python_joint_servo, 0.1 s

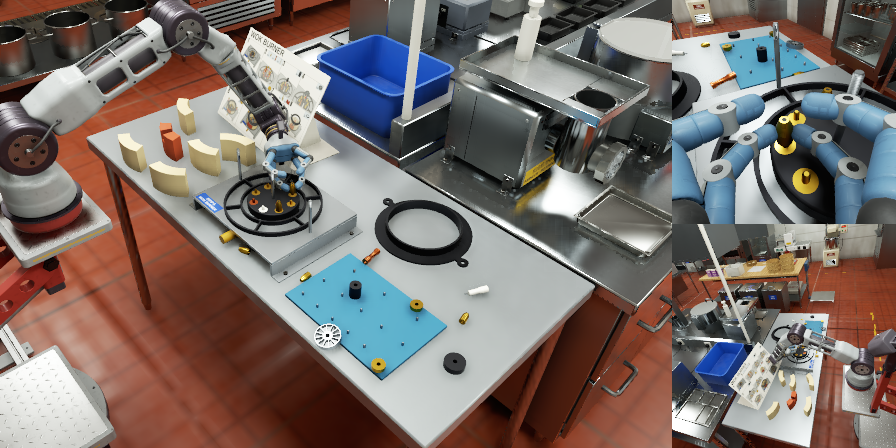R joints 5 63 86 -66 88 -119, 791 -279 109, -41 -88 -24, -91 42 0, 25, tips 18 -21 131, 18 21 130, -18 14 147, -18 -13 147. Torso joints 432. Base. Camera 25 -1243 1012, 53 55 -65, 74 -68 3
arm.servo_j([0.093, 1.093, 1.504, -1.158, 1.531, -2.082])
arm.gripper.move(0.025)
arm.move_thumb(0.018, -0.021, 0.131)
arm.move_index(0.018, 0.021, 0.130)
arm.move_middle(-0.018, 0.014, 0.147)
arm.move_ring(-0.018, -0.013, 0.147)
torso.move(0.432)
base.move(0.000, 0.000, 0.000)

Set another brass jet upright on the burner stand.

arm.servo_j([0.093, 1.099, 1.502, -1.158, 1.529, -2.078])
arm.move_index(0.018, 0.021, 0.131)
arm.move_middle(-0.018, 0.009, 0.145)
arm.move_ring(-0.018, -0.008, 0.145)
